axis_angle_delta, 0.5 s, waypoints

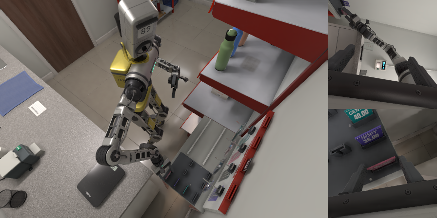R 282 -491 783, 47 -35 -81, -61 -79 -1, 68. L 224 12 989, 9 -99 12, -1 12 99, 110. Base. Camera 346 -629 1843, -15 49 -86, 97 22 -5

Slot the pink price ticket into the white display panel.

right position: 0.0 0.0 1.4; gripper: 5.1
left position: 0.0 0.0 0.0
base: 0.0 0.0 0.0
